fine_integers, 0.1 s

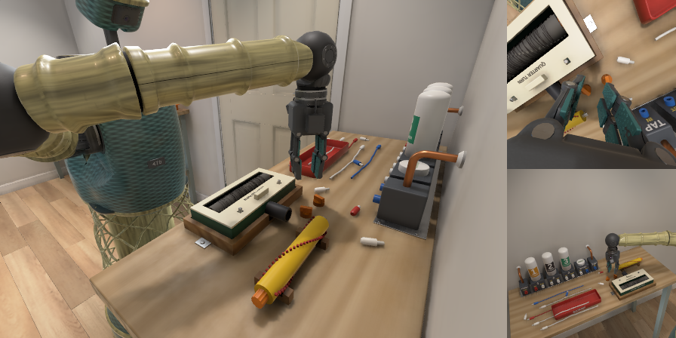R 703 143 106, 1 0 -100, 66 75 0, 34. Camera 984 -297 335, -66 63 -41, 70 71 -3
70286,14317,10624,10988,29341,16,3434

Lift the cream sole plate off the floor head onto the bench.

68824,11687,10802,13541,28351,32,3434
